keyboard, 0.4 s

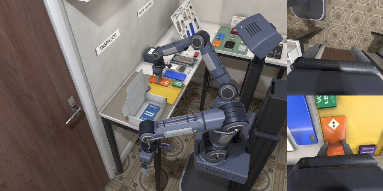R 37 1107 1309, 1 100 0, -45 0 -89, 46. L -35 942 542, 0 100 0, -39 0 -92, 110. Base. Camera 1137, -5 70 72, 100 7 0

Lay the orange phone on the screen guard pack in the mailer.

R> a5 f6 s8
